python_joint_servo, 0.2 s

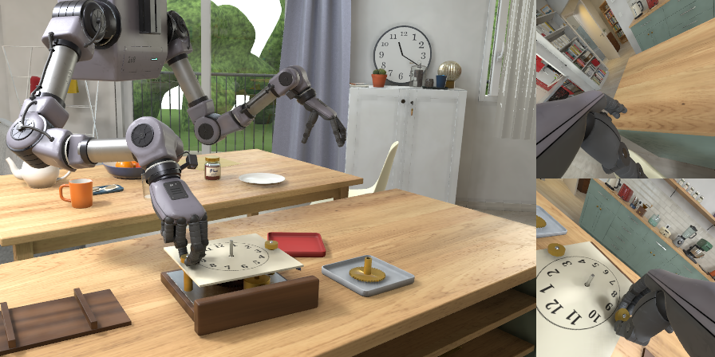R joints 3 41 94 19 -67 39, 489 -558 943, 0 -1 -100, 84 -55 0, 17, tips 15 30 124, 22 62 126, 5 62 125, -12 41 59, -27 38 53. L joints 20 2 109 2 -93 1, 550 280 1026, 0 0 -100, -100 0 0, 96, tips 15 12 123, 26 -105 124, 5 -106 125, -16 -106 122, -40 -102 103. Torso joints 537. Base. Camera 889 -1375 1301, -29 93 -23, 95 30 2
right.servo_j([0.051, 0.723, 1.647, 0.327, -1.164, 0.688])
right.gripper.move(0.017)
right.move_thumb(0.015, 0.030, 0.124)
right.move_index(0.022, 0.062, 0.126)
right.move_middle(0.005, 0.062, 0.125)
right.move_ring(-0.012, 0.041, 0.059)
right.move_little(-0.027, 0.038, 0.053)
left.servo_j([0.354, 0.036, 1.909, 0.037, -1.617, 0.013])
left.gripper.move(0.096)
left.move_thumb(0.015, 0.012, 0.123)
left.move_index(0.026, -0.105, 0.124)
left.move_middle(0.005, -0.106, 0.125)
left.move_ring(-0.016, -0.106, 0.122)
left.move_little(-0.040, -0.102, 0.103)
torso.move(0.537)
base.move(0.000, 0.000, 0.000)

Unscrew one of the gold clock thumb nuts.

right.servo_j([0.002, 0.881, 1.621, 0.775, -0.970, 0.179])
right.gripper.move(0.002)
right.move_thumb(0.017, 0.050, 0.118)
right.move_index(0.021, 0.049, 0.122)
right.move_middle(0.005, 0.053, 0.121)
right.move_ring(-0.011, 0.042, 0.057)
right.move_little(-0.027, 0.039, 0.052)
left.servo_j([0.353, 0.036, 1.910, 0.035, -1.617, 0.012])
